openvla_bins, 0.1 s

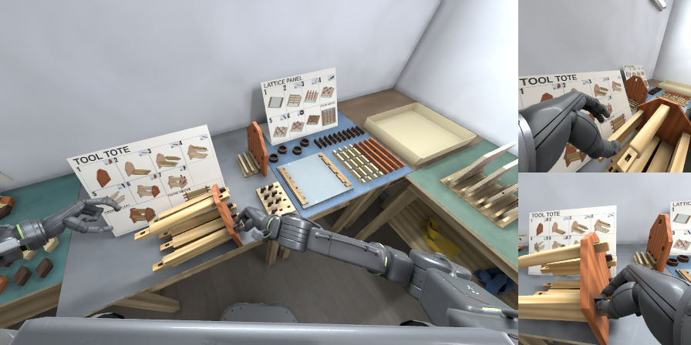R -67 165 570, -68 57 46, -21 -76 62, 0, tips 11 34 104, 14 47 106, 6 38 53, -9 35 47, -18 35 43. L -376 116 479, 74 32 59, 3 86 -50, 39, tips 13 -13 104, 20 -65 106, 5 -65 105, -8 -34 55, -18 -33 50. Base. Camera 670, 0 -63 -78

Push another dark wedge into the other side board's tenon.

128 128 128 128 128 128 0 128 128 128 128 128 128 128 128 128 128 128 128 128 128 128 128 128 128 128 128 128 123 128 128 128 128 128 128 128 128 128 128 128 128 128 128 128 128 128 128
